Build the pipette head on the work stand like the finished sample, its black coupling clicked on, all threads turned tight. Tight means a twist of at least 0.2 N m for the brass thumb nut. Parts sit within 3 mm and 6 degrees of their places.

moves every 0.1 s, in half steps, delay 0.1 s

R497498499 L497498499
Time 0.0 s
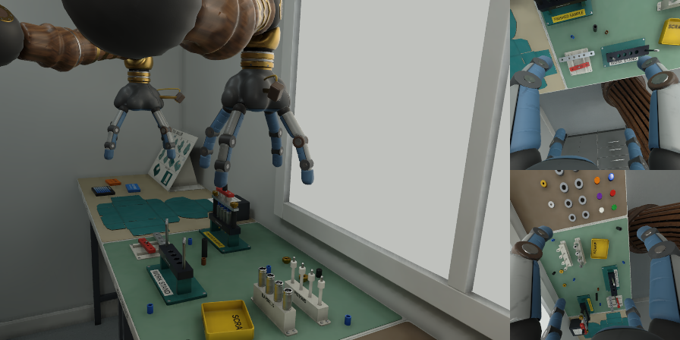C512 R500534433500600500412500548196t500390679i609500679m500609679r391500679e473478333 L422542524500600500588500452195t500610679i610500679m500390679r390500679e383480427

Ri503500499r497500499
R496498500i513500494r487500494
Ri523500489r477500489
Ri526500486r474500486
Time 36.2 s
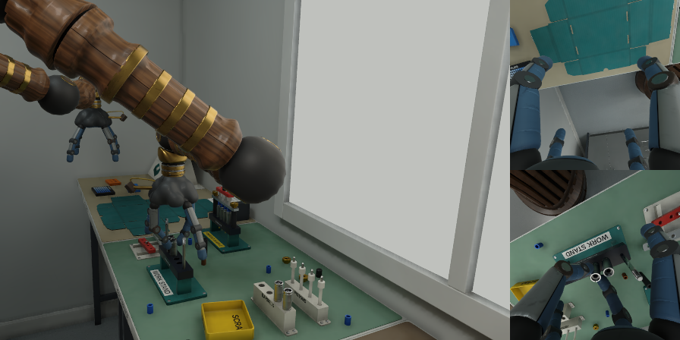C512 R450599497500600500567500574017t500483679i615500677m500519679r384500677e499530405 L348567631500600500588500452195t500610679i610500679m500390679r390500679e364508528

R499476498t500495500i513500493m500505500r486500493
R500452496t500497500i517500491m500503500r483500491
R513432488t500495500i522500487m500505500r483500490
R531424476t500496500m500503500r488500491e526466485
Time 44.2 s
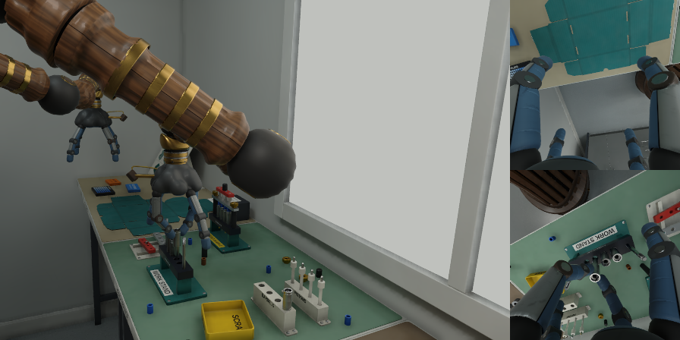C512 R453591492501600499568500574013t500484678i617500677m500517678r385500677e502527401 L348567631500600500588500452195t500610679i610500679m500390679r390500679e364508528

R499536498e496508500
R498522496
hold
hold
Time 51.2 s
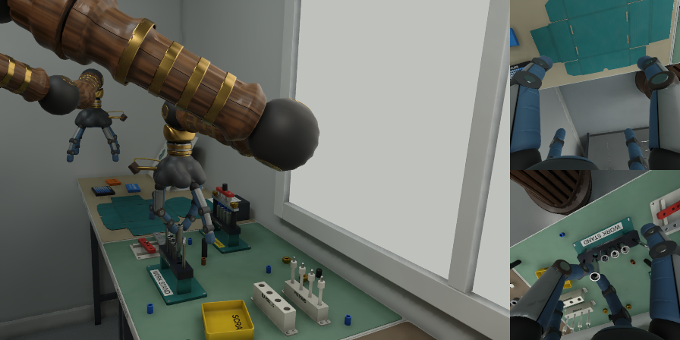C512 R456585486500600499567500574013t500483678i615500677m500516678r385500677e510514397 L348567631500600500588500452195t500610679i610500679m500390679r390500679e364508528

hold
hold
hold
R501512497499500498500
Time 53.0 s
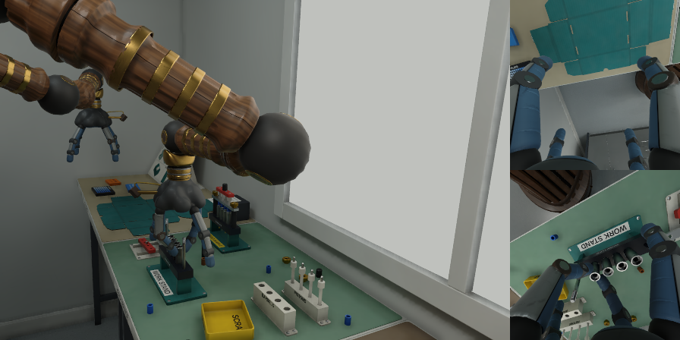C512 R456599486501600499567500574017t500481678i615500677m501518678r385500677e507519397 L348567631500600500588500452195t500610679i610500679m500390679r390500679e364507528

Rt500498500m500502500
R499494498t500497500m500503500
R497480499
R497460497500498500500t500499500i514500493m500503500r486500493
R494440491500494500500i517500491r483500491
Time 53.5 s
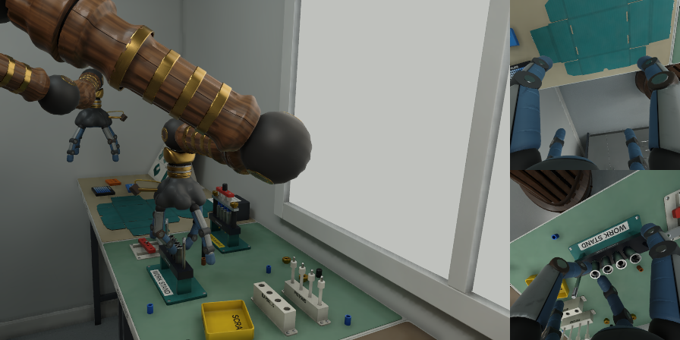C512 R456596486501600499567500574022t500478678i616500677m501520678r385500677e507519397 L348567631500600500588500452195t500610679i610500679m500390679r390500679e364507528

R491426484500492500500t500499500i517500490r479500488e519466503
R491434482500492500500i516500489r482500487e517466504
R492454486500492500500i514500490r487500490
R494478491i511500492m499501501r491500493
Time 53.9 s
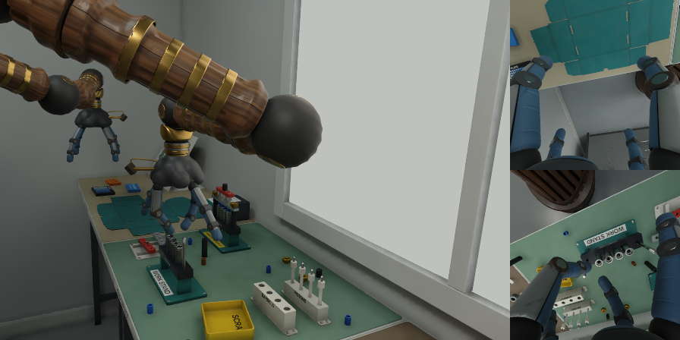C512 R455582483501600500563500578025t500478678i637500665m501522678r361500663e511513396 L348567631500600500588500452195t500610679i610500679m500390679r390500679e364508528

Ri506500495r495500496
hold
R497498499
Rt500499501
Rt500487505i497500503m500512504r504500504
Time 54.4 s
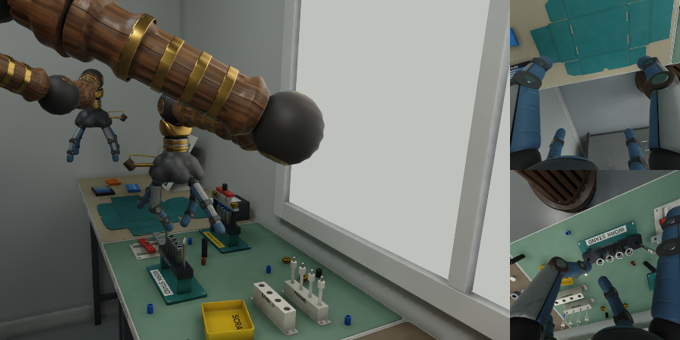C512 R455581483501600499562500579026t500477678i645500659m500523679r355500658e511511396 L348567631500600500588500452195t500610679i610500679m500390679r390500679e364507528

Rt500459509i485500511m500541508r516500512
Rt500439506i473500517m500569504r528500518
Rt500438498i470500516m500573496r531500517
Rt500453492i479500510m500552491r522500510
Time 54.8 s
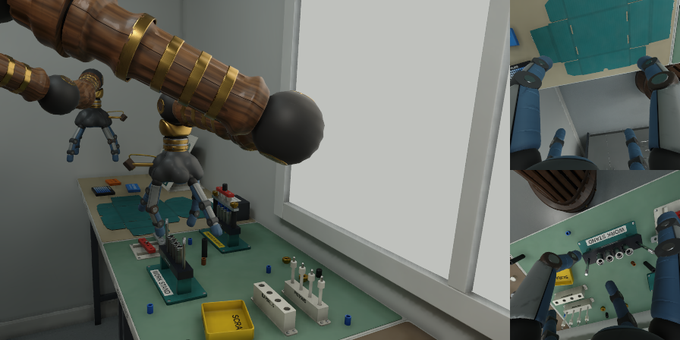C512 R455580483501600499562500578099t500440688i631500669m500558687r369500669e511511396 L348567631500600500588500452195t500610679i610500679m500390679r390500679e364507528

Rt500472492i489500504
hold
Rm500503499
hold
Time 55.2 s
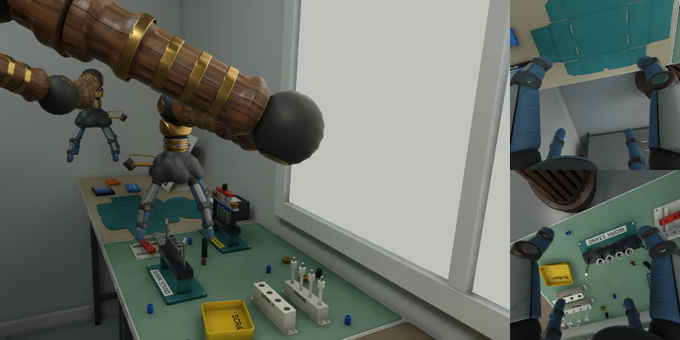C512 R455580483501600499562500578196t500391679i610500679m500609679r390500678e511511396 L348567631500600500588500452195t500610679i610500679m500390679r390500679e364507528

hold
R496496495500498500500t500505500i497500500m500497500r504500500
R495494493500496500500t500511500i491500500m500491500r509500500
R496494491500496500500t500513500i488500500m500488500r512500500
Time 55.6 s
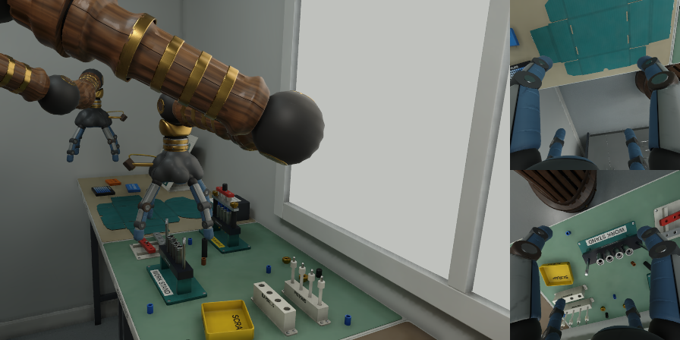C512 R455580482501600499561500579196t500391679i609500679m500609679r391500679e511511396 L348567631500600500588500452195t500610679i610500679m500390679r390500679e364507528

R495496489500496500500t500510500i488500500m500488500r512500500
R494494490500496500500t500506500i488500500m500489500r512500500
R494494490500494500500t500505500i488500500m500489500r512500500
R493496488500494500500t500505500i488500500m500488500r512500500
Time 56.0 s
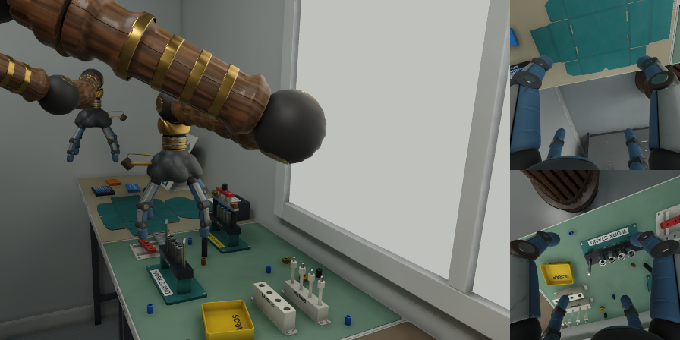C512 R454579481501600499559500581170t500405679i594500679m500594679r406500679e512510395 L348567631500600500588500452195t500610679i610500679m500390679r390500679e364507528

R492500486500492500500t500506500i488500500m500488500r512500500
R491502482500492500500t500507500i488500500m500488500r512500500
R490502480500490500500t500508500i488500500m500488500r512500500
R490502480500490500500t500509500i488500500m500488500r512500500
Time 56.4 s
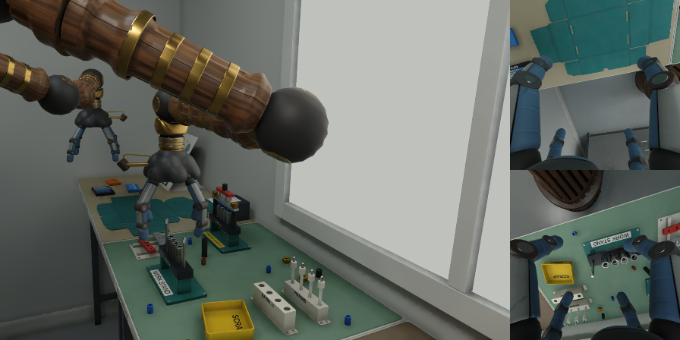C512 R453579477501600500553500585145t500414679i578500679m500578679r423500679e512510392 L348567631500600500588500452195t500610679i610500679m500390679r390500679e364507528

R491502482500490500500t500509500i488500500m500488500r512500500
R491502482500490500500t500509500i488500500m500488500r512500500
R490502480498490501500t500509500i488500500m500488500r512500500
R490504480498490501500t500510500i488500500m500488500r512500500
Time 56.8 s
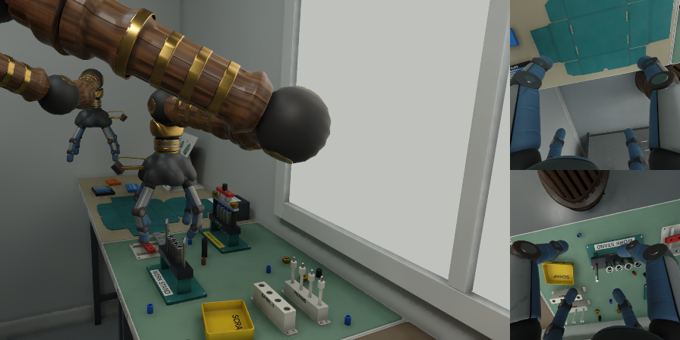C512 R451580474501600500547500588123t500424679i565500679m500566679r435500679e513509390 L348567631500600500588500452195t500610679i610500679m500390679r390500679e364507528

R490506480500490500500t500511500i488500500m500488500r512500500
R490506480500490500500t500512500i488500500m500488500r512500500
R490504480500490500500t500512500i488500500m500488500r512500500
R490506480500490500500t500512500i488500500m500488500r512500500
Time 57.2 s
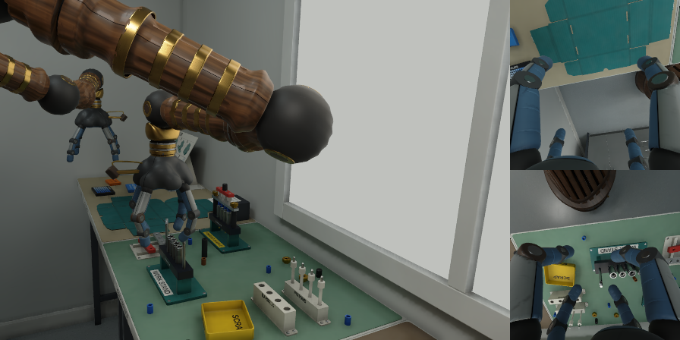C512 R450582470500600499540500592095t500437679i551500679m500552679r449500679e513509388 L348567631500600500588500452195t500610679i610500679m500390679r390500679e364507528

R490508480500490500500t500512500i488500500m500487500r512500500e504492494
R491512482500490500500t500512500i488500500m500487500r512500500
R491516482500490500500t500512500i487500500m500487500r512500500
R491516482500490500500t500512500i487500500m500487500r513500500
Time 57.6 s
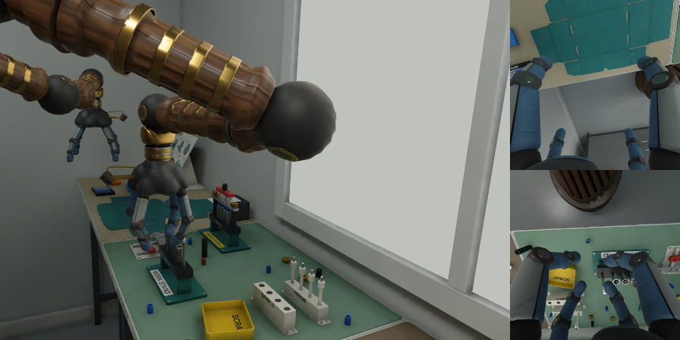C512 R448584466501600500533500594066t500452679i537500679m500537679r463500679e513508385 L348567631500600500588500452195t500610679i610500679m500390679r390500679e364507528

R490516480500490500500t500512500i494500500m500494500r506500500
R490516480500490500500t500512499i494500499m500493499r506500499
R492518481500490500500t500512499r504500499
R492520486500492500500t500501499i495500498m500495498r505500498
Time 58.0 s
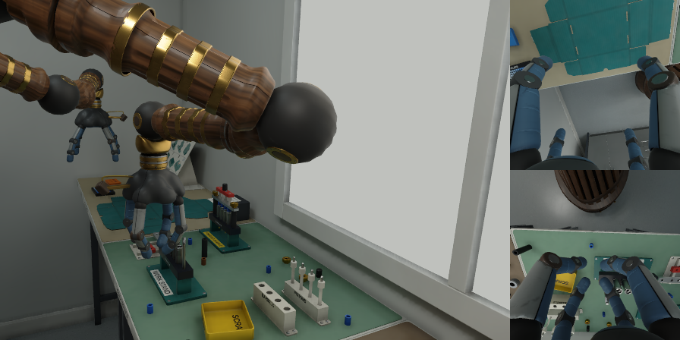C512 R446588462501600500525500597040t500467679i527500679m500527679r473500679e513508383 L348567631500600500588500452195t500610679i610500679m500390679r390500679e364507528

R493524488500494500500t500503498i489500496m500490496r511500496
R494526490500496500500t500503500i499500500m500500501r500500501
R494526491500496500500t500502501m500502501
R494526491500496500500t500502502
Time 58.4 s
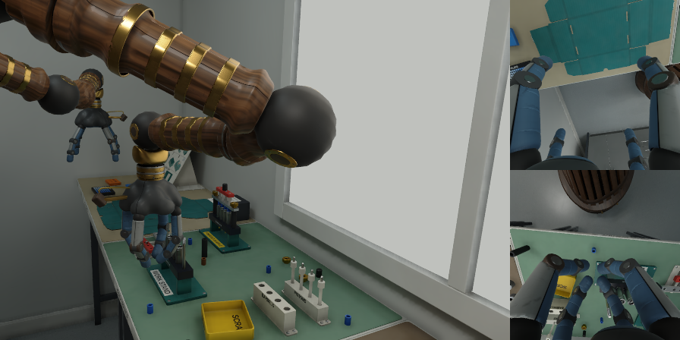C512 R445593459500600500521500598026t500473677i519500677m500519677r481500677e512510381 L348567631500600500588500452195t500610679i610500679m500390679r390500679e363507528

R494528491500496500500t500499500i499500500m500499499r501500499
R495528493t500505497i492500496m500492496r509500495
R496528495500498500500t500502499i499500500m500499500r501500499
R497528497t500505499i495500498m500495498r505500498
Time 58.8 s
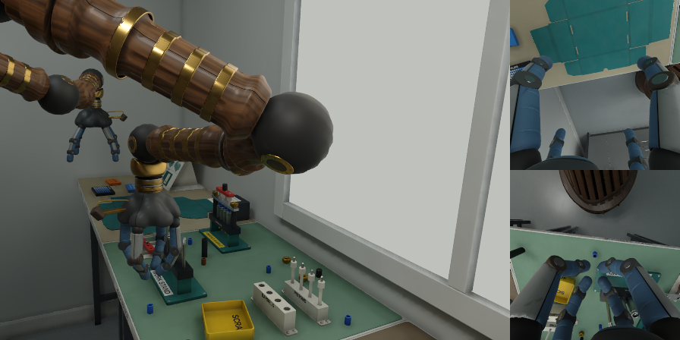C512 R445600458500600500518500598023t500476677i518500676m500519676r482500676e511512380 L348567631500600500588500452195t500610679i610500679m500390679r390500679e363507528

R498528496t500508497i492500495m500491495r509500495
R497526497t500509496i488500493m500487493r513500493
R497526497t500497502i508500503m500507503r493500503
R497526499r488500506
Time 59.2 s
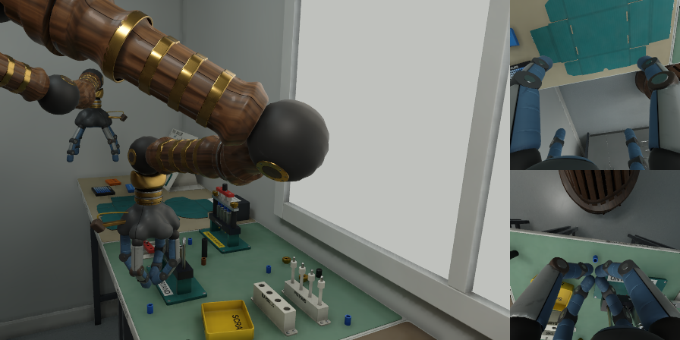C512 R445607457500600500517500599008t500484674i511499672m500511673r489499673e510515380 L348567631500600500588500452195t500610679i610500679m500390679r390500679e363507528

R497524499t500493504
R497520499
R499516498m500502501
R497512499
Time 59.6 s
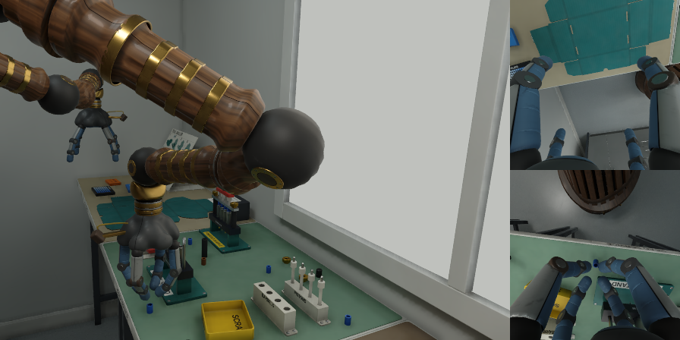C512 R445612457500600499517500598026t500477679i523500678m500522678r477500678e509517380 L348567631500600500588500452195t500610679i610500679m500390679r390500679e363507528

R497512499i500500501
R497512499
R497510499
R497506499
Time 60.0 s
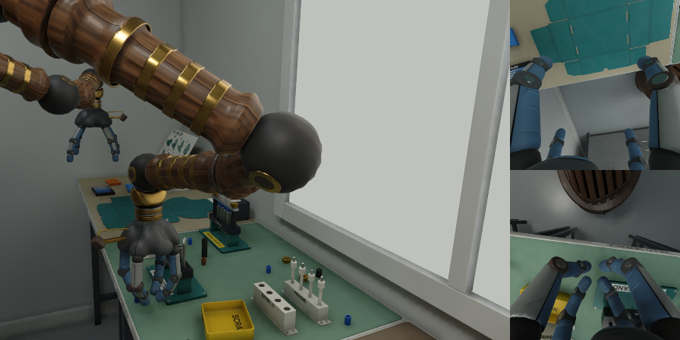C512 R445615457500600500517500598027t500477679i523500679m500523679r477500679e508518380 L348567631500600500588500452195t500610679i610500679m500390679r390500679e363507528

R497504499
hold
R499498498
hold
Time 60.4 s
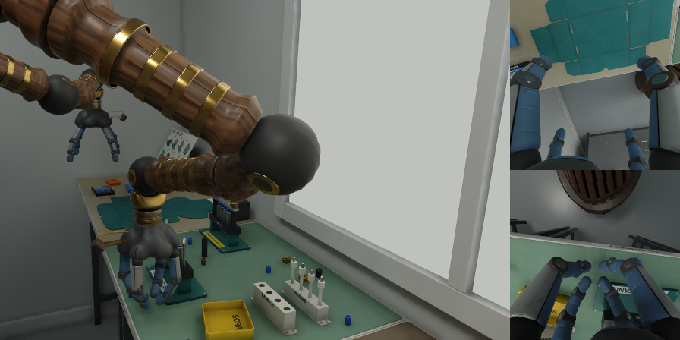C512 R444616457500600500517500598027t500477679i523500679m500523679r477500679e508519380 L348567631500600500588500452195t500610679i610500679m500390679r390500679e363507528

hold
R484486513500502500500
R467476531500506500500e494516543
R445482555500512500500e481536570
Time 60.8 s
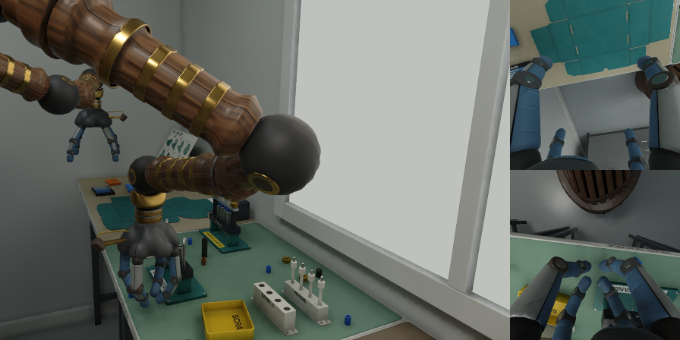C512 R444615458500600500518500598027t500477679i523500679m500523679r477500679e508519381 L348567631500600500588500452195t500610679i610500679m500390679r390500679e363507528

R432496571500516500500
R441510561502514499500
R459520538502508499500
R479514517502504499500
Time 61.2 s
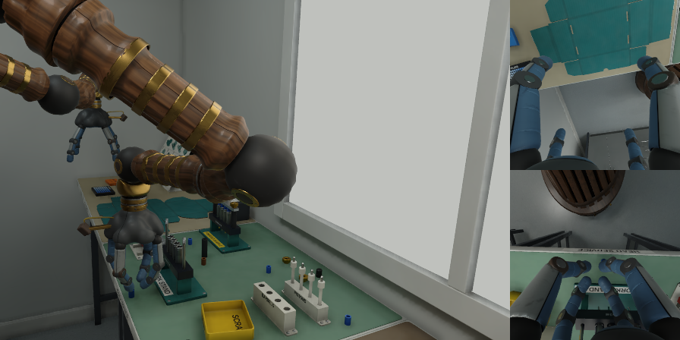C512 R431614471500600500528500596027t500477679i523500679m500523679r477500679e501529396 L348567631500600500588500452195t500610679i610500679m500390679r390500679e364507528

R493504503
R499500498
hold
hold
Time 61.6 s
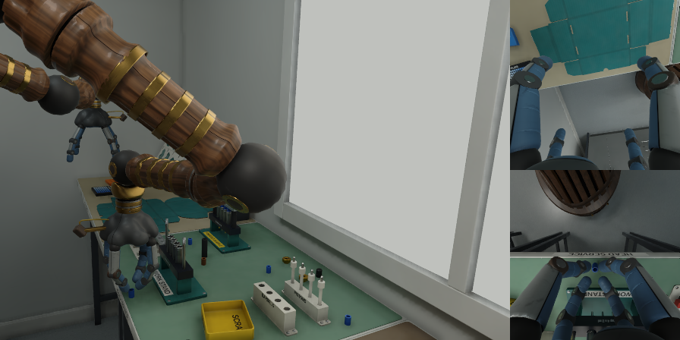C512 R429616474500600500529500596027t500477679i523500679m500523679r477500679e499531398 L348567631500600500588500452195t500610679i610500679m500390679r390500679e364508528

hold
hold
R497516499
R497532499
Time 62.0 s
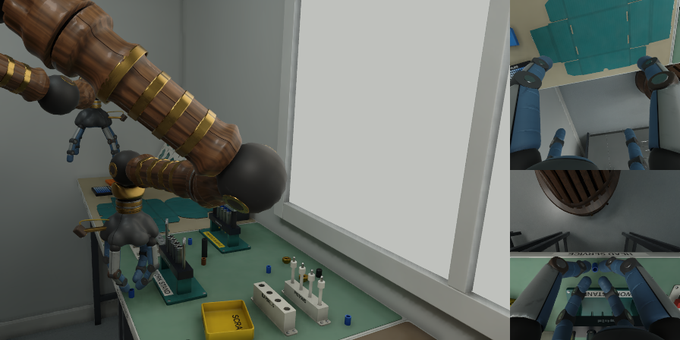C512 R429616474500600500529500596027t500477679i523500679m500523679r477500679e499531398 L348567631500600500588500452195t500610679i610500679m500390679r390500679e364507528

R497526499
hold
R499500498
hold
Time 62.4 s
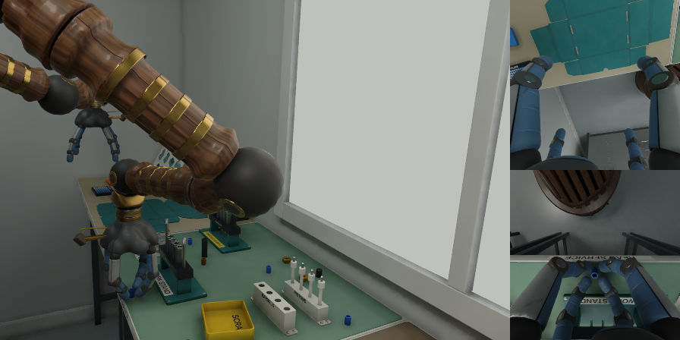C512 R429621474500600500529500596027t500477679i523500679m500523679r477500679e498533398 L348567631500600500588500452195t500610679i610500679m500390679r390500679e364507528

hold
Rt500503500i497500500m500498500r502500500
Rt500505500i494500500m500496500r505500500
Rt500505500m500495500
Rt500505500i494500499m500495500r505500500
Rt500505500i494500499m500495500r505500500
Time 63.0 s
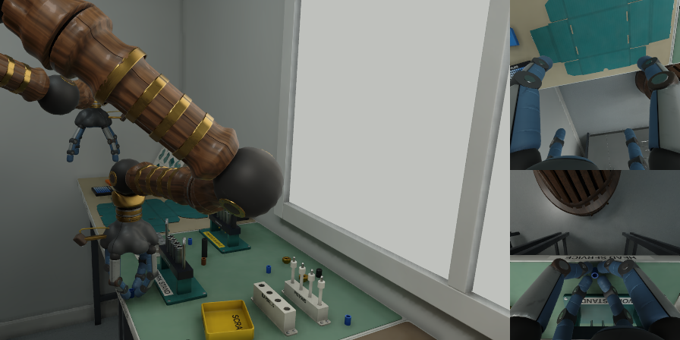C512 R429621474500600500529500596020t500481679i519500679m500520679r480500679e498533398 L348567631500600500588500452195t500610679i610500679m500390679r390500679e364507528

Rt500505500i494500500m500495500r505500500
Rt500505500i495500500m500495500r505500500
Rt500501499i499500499m500498499r502500499
Rt500506496i491500494m500491494r510500494
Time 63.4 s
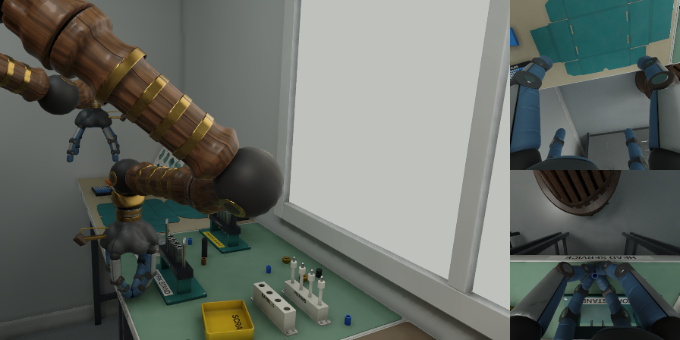C512 R429621474500600500529500596011t500486680i514500680m500516680r484500680e498533398 L348567631500600500588500452195t500610679i610500679m500390679r390500679e364507528

Rt500511493i484500489m500483489r517500489
R499496498t500514491i480500487m500480487r521500487
R499474498r520501488
R500450500t500513492
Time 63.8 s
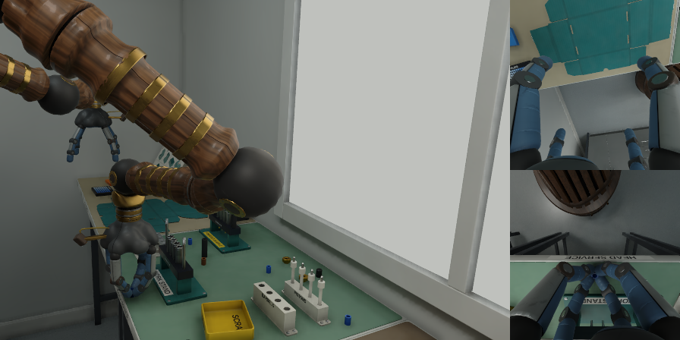C512 R429621474500600500529500596008t500487678i513500678m500514678r486499678e498533398 L348567631500600500588500452195t500610679i610500679m500390679r390500679e364507528

R503424503
R507406506e522468517
R518400512e524460521
R531406522e524460521
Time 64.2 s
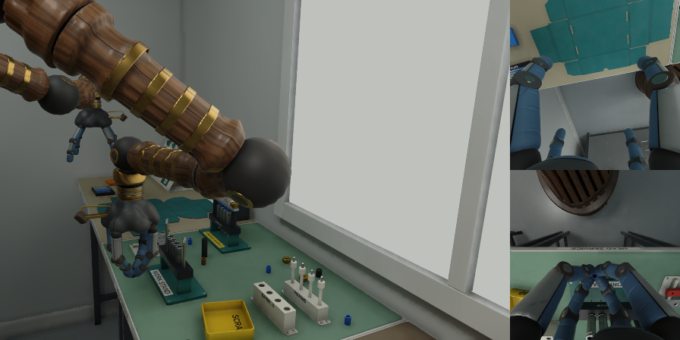C512 R430605475500600501529499596008t500487678i513500678m500514678r486500678e501528399 L348567631500600500588500452195t500610679i610500679m500390679r390500679e364508528

R548424534e523460519
R562446546498500501500e520462518
R574470554e517466515
R575490556e512474514
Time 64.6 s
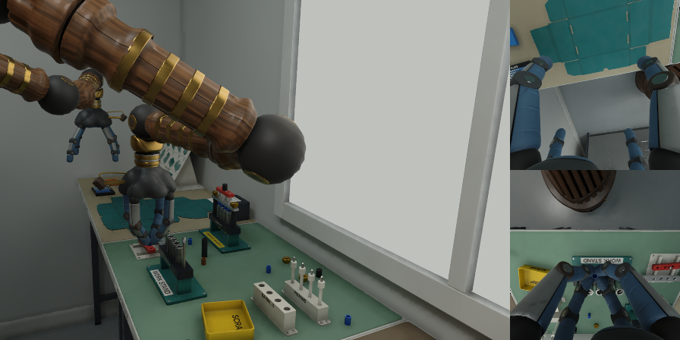C512 R440589482500600500529500596008t500487678i513500678m500514678r486500678e506519402 L348567631500600500588500452195t500610679i610500679m500390679r390500679e364508528

R555508540e505488511
R531516522e499498507
R512512508
R503504501
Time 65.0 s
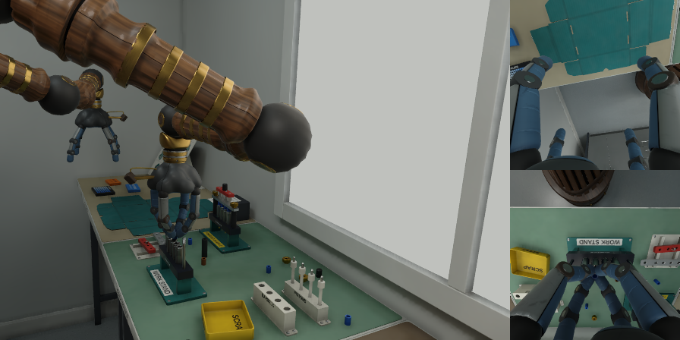C512 R452590492499600499529501596008t500487678i513500678m500514678r486500678e508516403 L348567631500600500588500452195t500610679i610500679m500390679r390500679e364508528

hold
hold
hold
R497508499t500519488i471499480m501471480r530500479
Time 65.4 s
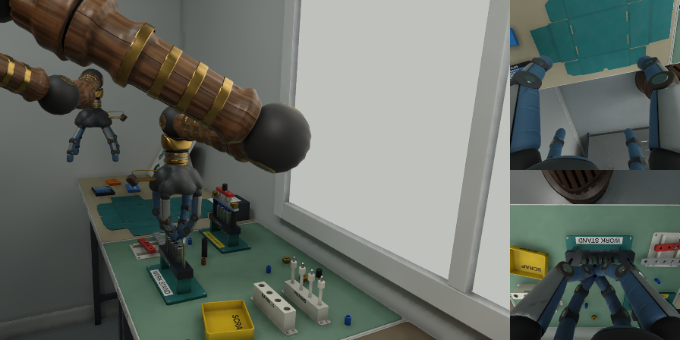C512 R453590492500600500529500596008t500487678i513500678m500514678r486500678e508516403 L348567631500600500588500452195t500610679i610500679m500390679r390500679e364507528

R497518497t500526482i463499471m501463471r538500470
R497522497t500526481i462499470m501462470r539501469
R497522499
R497526499t500526481
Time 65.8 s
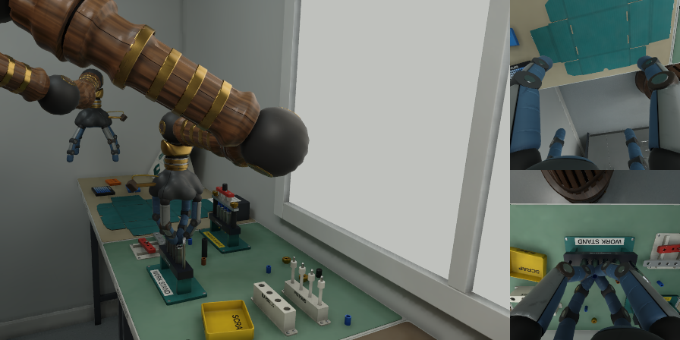C512 R453594492500600500529500596007t500488678i512500678m500514678r486500678e507518403 L348567631500600500588500452195t500610679i610500679m500390679r390500679e364507528

R497530499t500526481i462500470m500462470r538500470
R499532498
hold
hold
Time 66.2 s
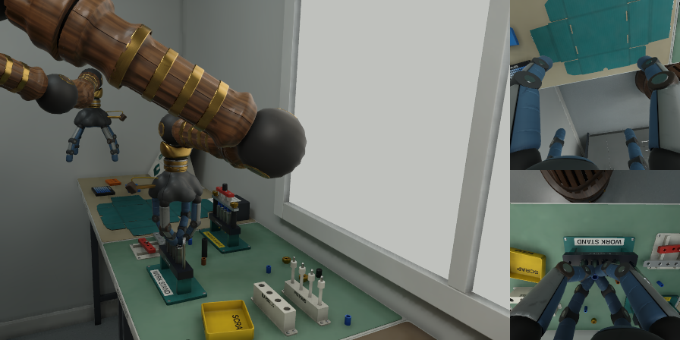C512 R453595492500600501529499596006t500488677i512500677m500514677r486500677e507518403 L347567631500600500588500452195t500610679i610500679m500390679r390500679e363507528

hold
R499514498
R499502498500502500500t500520487i470500479m500470479r530500479
R497502499t500507496i489500494m500489494r511500494
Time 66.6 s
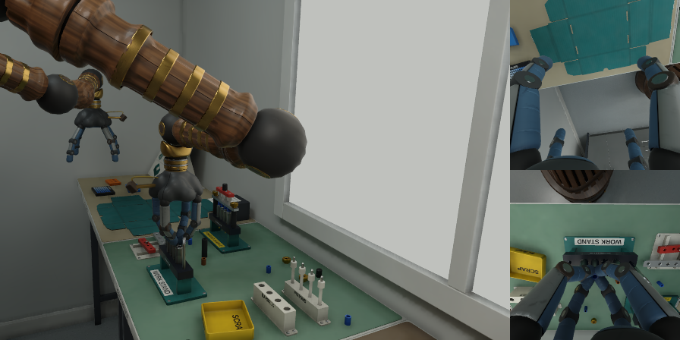C512 R453594492500600500530500596007t500487677i512500677m500513677r486499678e507518403 L348567631500600500588500452195t500610679i610500679m500390679r390500679e363507528

Rt500499500i500500499m500500499r500500499
Ri501500500m500501500r499500500
Rt500499499i501500499m500501499r499500499
Rt500499500i501500500m500502500r499500500
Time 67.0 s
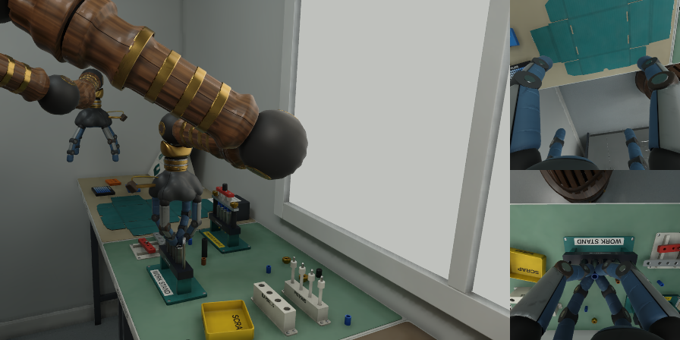C512 R453594492500600500530500595011t500485678i514500678m500515678r484499678e507519403 L348567631500600500588500452195t500610679i610500679m500390679r390500679e364507528

Rt500499499
Ri501500500m500501500
R499494498t500498500i502500500m500502500r498500500
R497472499t500494501i507500500m500505501r494501500e507482512
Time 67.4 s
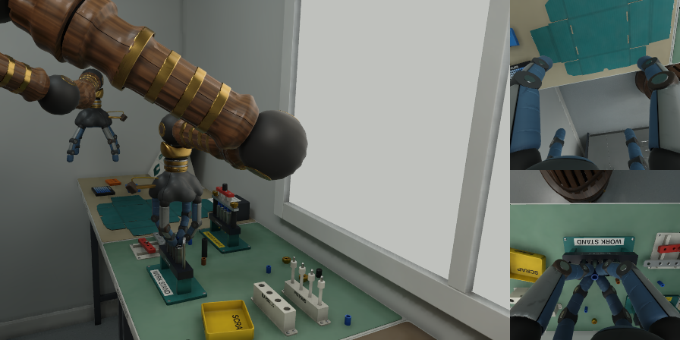C512 R453595492500600500530500595013t500484677i516500678m500517677r483499678e507519402 L348567631500600500588500452195t500610679i610500679m500390679r390500679e364507528

R497448503i507500501m500505501
R497434525t500495501m500504501r495501501
R498434548
R497454577m500502501r499500501
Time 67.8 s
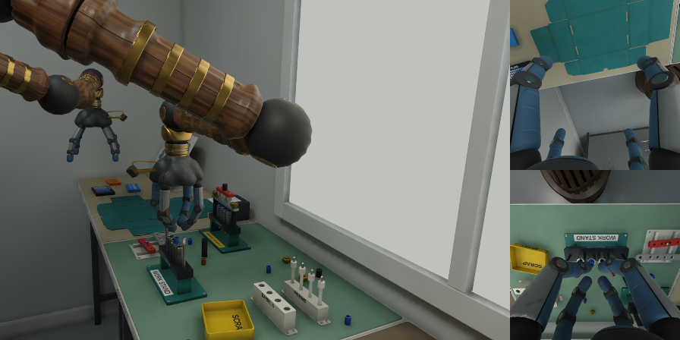C512 R453583496500600501530499595025t500478678i522500678m500522678r478500678e508514406 L348567631500600500588500452195t500610679i610500679m500390679r390500679e364507528

R497480598e482480598
R497502609e474484601
R497516609e466492596
R496526603e459498590
